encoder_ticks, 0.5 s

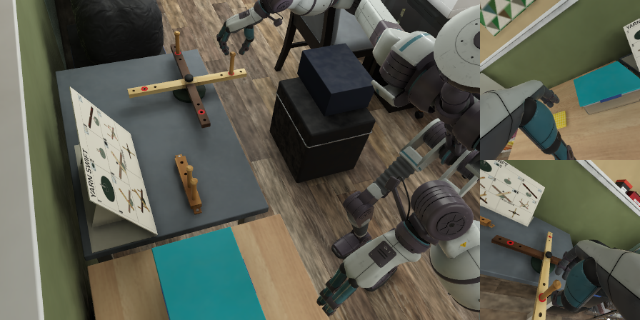R joints 138 125 -88 127 69 -70 35, 405 -697 170, 8 -4 -100, 84 -53 9, 35, tips 22 30 153, 34 86 154, 9 86 154. L joints 110 41 -37 105 57 -110 41, 765 235 346, 0 0 -100, -100 0 0, 119, tips 22 14 152, 30 -130 154, 6 -130 154. Torso joints 334. Base. Camera 1218 364 1210, -40 -47 -78, -82 57 8
3619,3469,1045,3490,2829,1248,2446,35,22,30,153,34,86,154,9,86,154,3298,2514,1626,3247,2699,792,2515,119,22,14,152,30,-130,154,6,-130,154,334,0,0,2048

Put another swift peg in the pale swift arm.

3607,3361,1124,3492,2851,1151,2525,35,22,30,153,34,86,154,9,86,154,3303,2512,1626,3244,2700,790,2513,119,22,14,152,30,-130,154,6,-130,154,330,0,0,2048
